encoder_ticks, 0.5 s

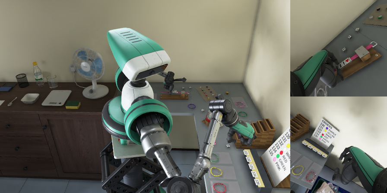R joints 23 72 12 137 66 -103 52, 389 -320 317, 1 1 -100, 97 -26 0, 17, tips 17 24 106, 17 69 108, 6 43 74, -10 40 66, -21 39 60. L joints 78 95 -103 108 41 -69 107, 360 565 39, -3 2 -100, -27 -96 -1, 5, tips 17 -32 106, 18 -60 108, 7 -44 64, -10 -42 57, -22 -41 52. Torso joints 279. Base. Camera -112 -980 1022, 15 83 -53, 98 -19 -3
2309,2866,2181,3605,2798,876,2642,17,17,24,106,17,69,108,6,43,74,-10,40,66,-21,39,60,2939,3126,881,3280,2512,1261,3261,5,17,-32,106,18,-60,108,7,-44,64,-10,-42,57,-22,-41,52,279,0,0,2048

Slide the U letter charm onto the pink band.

2309,2866,2182,3605,2798,876,2642,17,17,24,106,17,69,108,6,44,74,-10,40,66,-21,39,59,2938,3124,882,3280,2511,1260,3260,11,17,-27,106,18,-66,108,7,-45,65,-10,-43,57,-21,-41,52,279,0,0,2048
